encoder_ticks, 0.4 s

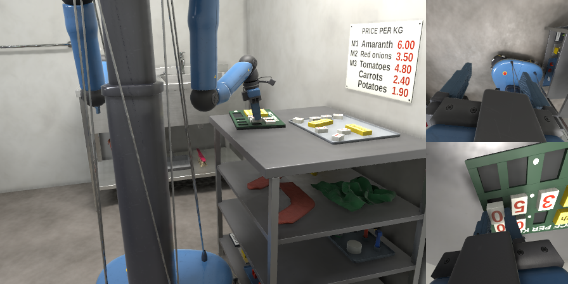R joints 32 -11 124 -8 -106 -131, 317 -399 874, 2 -18 -98, 99 11 0, 29. L joints 12 6 108 0 -114 -12, 450 293 883, 0 0 -100, 0 -100 0, 94. Torso joints 704. Base. Camera -1142 -297 1216, 95 6 -30, 5 -100 -3
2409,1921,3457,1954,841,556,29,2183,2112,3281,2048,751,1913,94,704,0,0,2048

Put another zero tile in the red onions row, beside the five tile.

2409,1913,3431,1955,875,562,20,2183,2112,3281,2048,751,1913,94,704,0,0,2048
